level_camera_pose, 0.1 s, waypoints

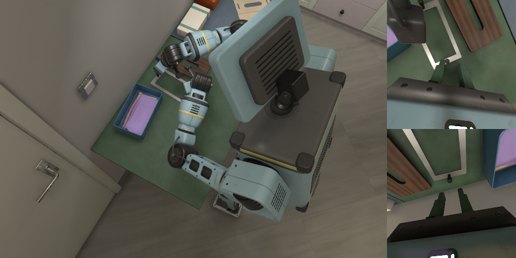R -131 1204 784, -38 89 25, -56 0 -83, 32. L 31 1200 680, -15 90 40, 94 0 35, 32. Base. Camera 1302, 3 93 36, 100 -3 0
R467801446462589525444500417032 L508800420485590540594500535032 B500500500

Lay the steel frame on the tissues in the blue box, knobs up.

R466804446462589525444499417032 L507803420485591540594500535032
